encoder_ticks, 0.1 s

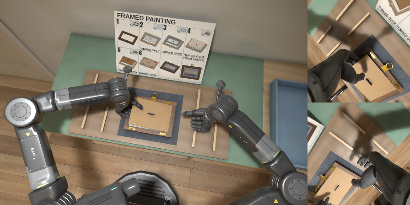R joints 115 54 -94 106 -70 84 -38, 478 -163 105, 0 79 -62, 0 -62 -79, 55, tips 15 12 124, 21 82 126, 4 82 125, -13 82 122, -28 84 109. L joints 122 31 -107 101 108 -79 152, 490 68 70, -3 -63 -78, -4 -78 63, 32, tips 15 -24 124, 21 -71 125, 4 -70 125, -13 -71 122, -28 -72 109. Torso joints 176. Base. Camera 200 -82 1012, 33 8 -94, 18 -98 -2
3353,2663,977,3255,1247,2998,1616,55,15,12,124,21,82,126,4,82,125,-13,82,122,-28,84,109,3433,2401,826,3192,3276,1147,3781,32,15,-24,124,21,-71,125,4,-70,125,-13,-71,122,-28,-72,109,176,0,0,2048

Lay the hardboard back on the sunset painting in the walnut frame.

3360,2645,974,3265,1237,3008,1626,55,15,12,124,21,83,125,4,82,125,-13,83,122,-28,84,109,3451,2336,805,3166,3271,1093,3832,31,15,-23,124,21,-70,125,4,-70,125,-12,-70,122,-28,-72,110,176,0,0,2048
